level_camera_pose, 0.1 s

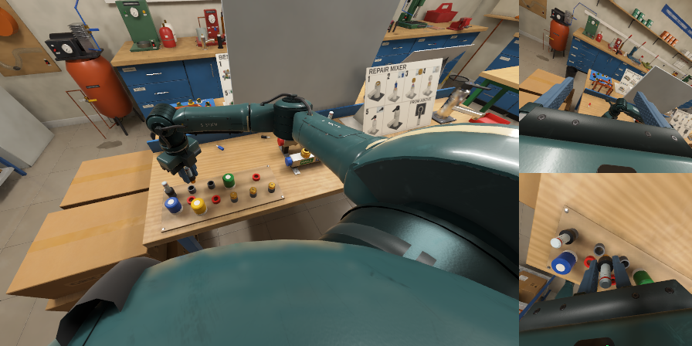R -227 440 363, -1 100 0, 50 0 86, 26. L -375 9 119, -16 23 96, 94 -26 22, 110. Base. Head -35 50. Camera 518, 0 76 65, 100 0 0
R443610341499600500550500586026 L406502280484523596594474522110 B500500500 E500500

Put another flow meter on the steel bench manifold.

R453605346499600500537500593002 E501500
